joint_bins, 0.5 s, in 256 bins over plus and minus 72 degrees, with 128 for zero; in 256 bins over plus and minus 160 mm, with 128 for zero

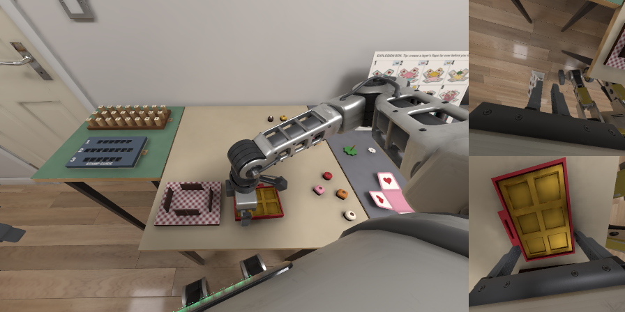R joints 77 39 -106 129 -113 79 19, 286 -114 817, 0 0 -100, -97 26 0, 108. L joints 89 85 -85 128 -88 93 -157, 321 339 956, 0 0 -100, -33 -94 0, 18. Torso joints 396. Base. Head -20 50. Camera 112 -26 1264, 60 -22 -77, -34 -94 0

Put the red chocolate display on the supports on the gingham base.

130 128 130 130 131 130 128 212 128 128 128 128 128 128 128 42 128 128 128 128 128 128
